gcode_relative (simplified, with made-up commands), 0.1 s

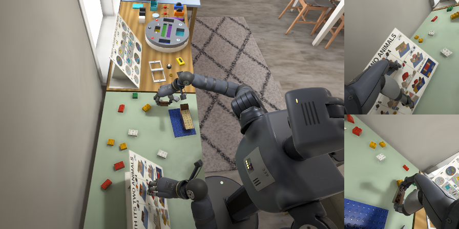R 303 -563 103, 0 0 -100, 97 -23 0, 42, tips 15 17 124, 23 74 125, 6 75 125, -10 41 57, -21 40 52. L 421 -61 202, 0 0 -100, -82 57 0, 96, tips 15 12 123, 21 -106 124, 4 -106 125, -13 -107 122, -28 -104 102. Base. Camera 533 179 1159, -20 -52 -83, -96 25 8

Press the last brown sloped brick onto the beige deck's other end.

T1 G91 G1 X-13.0 Y17.9 Z3.1 A-0.4 B-0.2 C1.3 S27.6
